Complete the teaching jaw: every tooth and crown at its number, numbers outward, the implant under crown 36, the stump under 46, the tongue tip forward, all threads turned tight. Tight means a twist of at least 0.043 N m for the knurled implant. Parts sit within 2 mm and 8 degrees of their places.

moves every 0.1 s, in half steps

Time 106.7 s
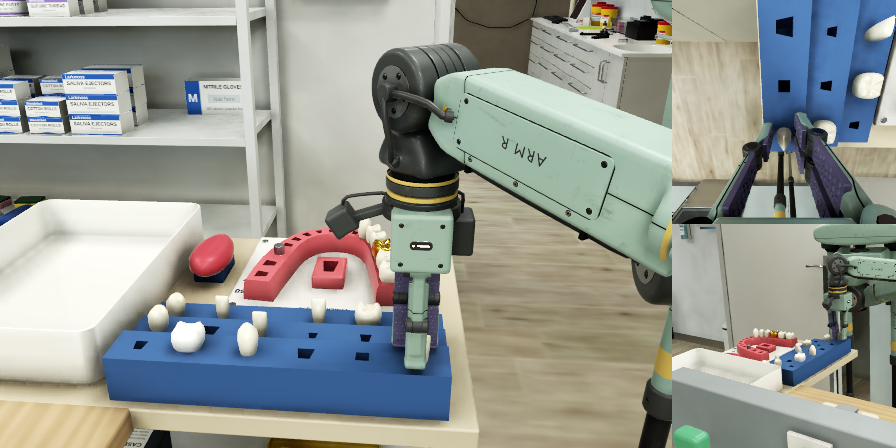C523 R518585378500600500511500599025e572543308

hold
R500498500500500500485
hold
R500500500
hold
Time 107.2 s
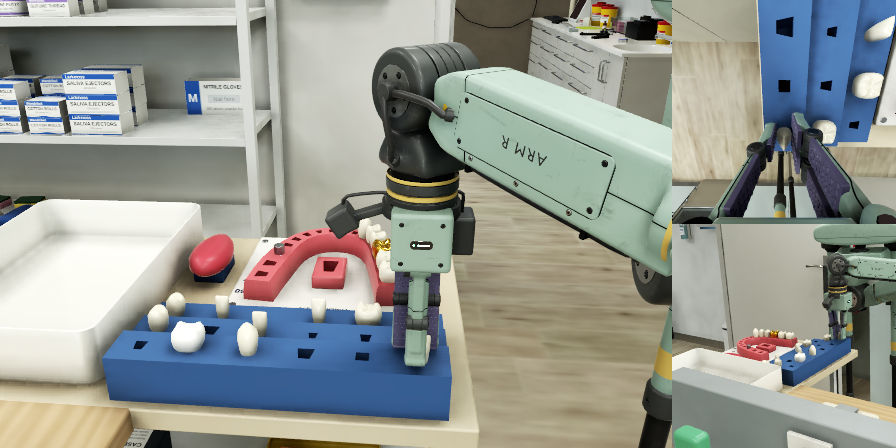C523 R518585378500600500511500599018e572543308

hold
hold
R500500500500500500493
hold
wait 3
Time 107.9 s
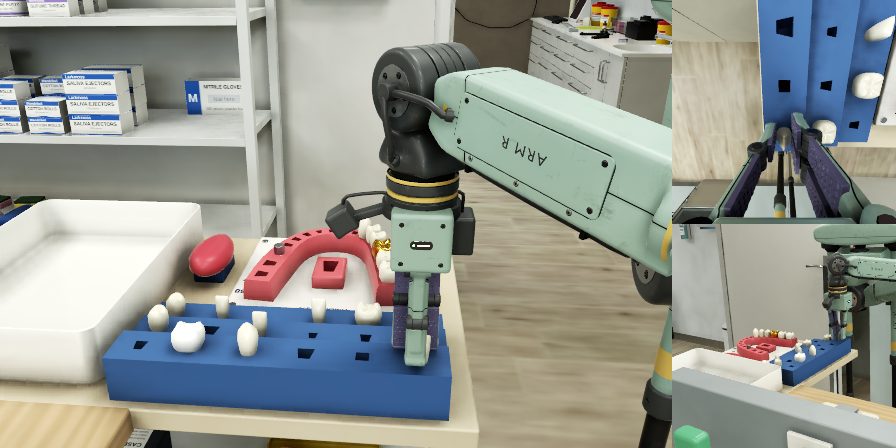C523 R518585378500600500511500599017e572543308

R500480500
R500456500
R500432504500502500500
R498418514500504500500
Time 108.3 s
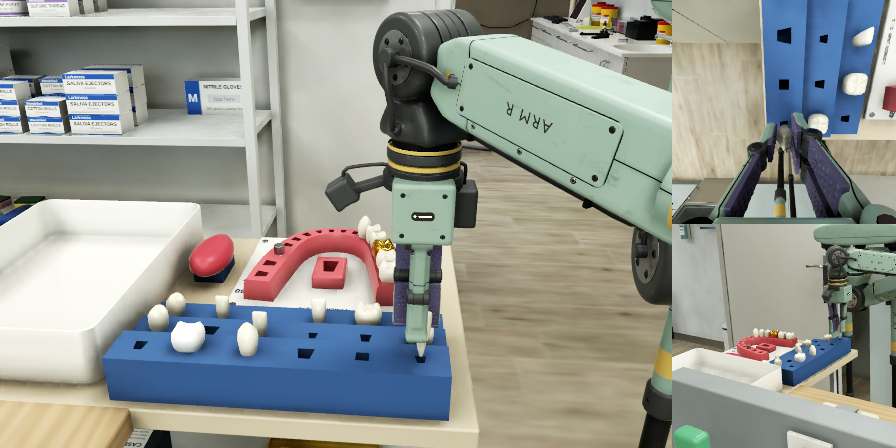C523 R518579378500600500511500599017e572539310

R493428543500506498500
R487446573500510498500
R485466591500512500500
R485480597500510500500e427462554
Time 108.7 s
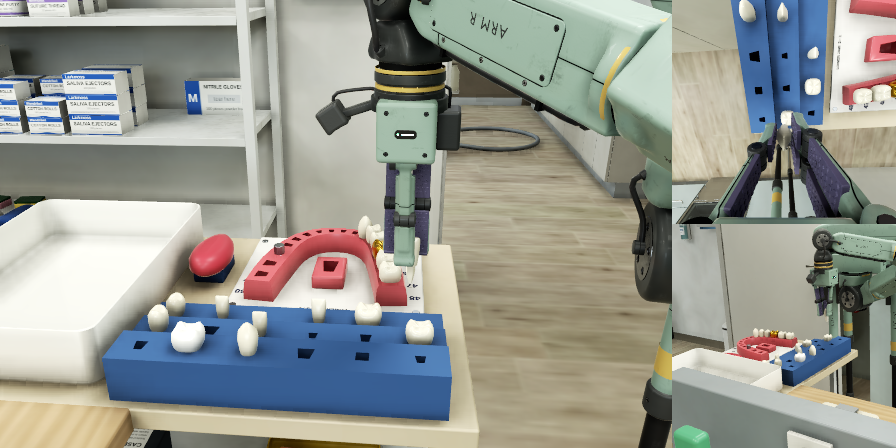C523 R516564389500600500517500598017e562527319

R485488597500510500500e409488554
R484490599502512500500e410492560
R484496601502512500500e412498566
R486498601502510502500e413504572
